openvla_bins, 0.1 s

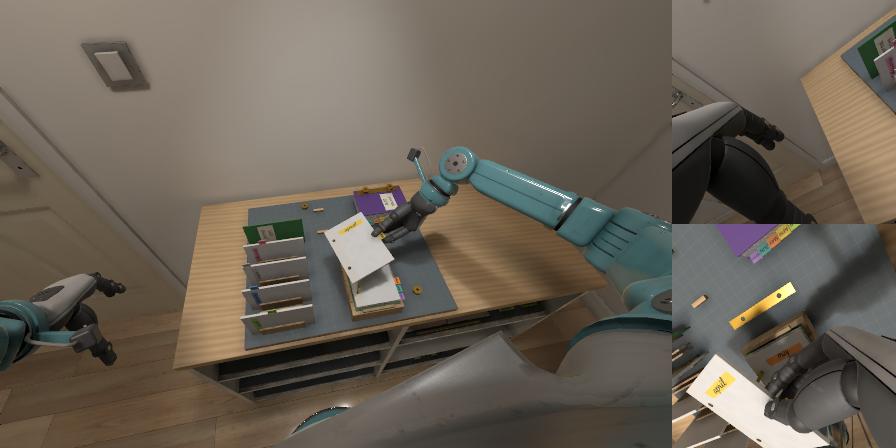R 95 24 618, -88 48 -5, 24 52 82, 0, tips 15 39 124, 24 54 126, 6 54 125. L -357 154 429, 0 64 77, 39 71 -59, 96, tips 15 12 123, 21 -106 124, 4 -106 125. Base. Head -23 50. Camera 664, 0 -64 -77

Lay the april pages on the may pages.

137 138 128 124 128 145 0 128 128 128 128 128 128 128 128 128 128 128 128 128 128 128 255 128 128 128 128 128 128 128 128 128 128 128 128 128 128
